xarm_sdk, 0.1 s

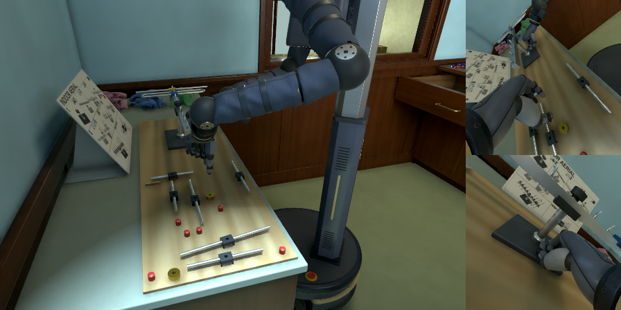R 473 165 790, 26 24 -93, 71 60 35, 0, tips 34 68 99, 20 42 63, 5 40 64, -10 37 58, -22 37 55. L 219 479 870, 0 -1 -100, -64 76 -1, 22, tips 15 -21 124, 15 -73 126, 6 -44 74, -10 -40 66, -21 -39 60. Base. Camera -166 1140 1298, 37 -80 -46, -91 -42 -1
right.set_servo_cartesian([473.5, 164.8, 790.4, 159.2, -1.0, 130.5])
right.set_gripper_position(0)
right.move_thumb(34.1, 67.6, 98.6)
right.move_index(20.3, 42.4, 63.4)
right.move_middle(5.2, 40.1, 63.9)
right.move_ring(-9.8, 37.3, 58.4)
right.move_little(-22.1, 37.4, 54.5)
left.set_servo_cartesian([218.7, 478.9, 869.6, -179.4, -0.4, -139.9])
left.set_gripper_position(197)
left.move_thumb(14.8, -21.0, 124.3)
left.move_index(15.4, -72.8, 125.5)
left.move_middle(6.2, -43.7, 74.3)
left.move_ring(-10.1, -40.0, 66.0)
left.move_little(-21.1, -39.2, 59.7)
base.move(0.0, 0.0, 0.0)

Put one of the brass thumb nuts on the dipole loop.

right.set_servo_cartesian([473.1, 160.7, 775.2, 160.1, 0.0, 130.2])
right.move_thumb(32.9, 58.6, 105.9)
right.move_index(20.3, 41.7, 64.3)
right.move_middle(5.2, 39.9, 64.2)
right.move_little(-21.6, 37.3, 55.2)
left.set_servo_cartesian([201.1, 511.5, 845.5, -179.8, -0.5, -139.9])
left.move_thumb(14.9, -20.8, 124.3)
left.move_index(15.3, -72.9, 125.5)
left.move_middle(6.0, -43.8, 74.0)
left.move_ring(-10.1, -39.9, 66.0)
left.move_little(-21.2, -39.2, 59.2)
base.move(-0.1, 0.1, 0.0)
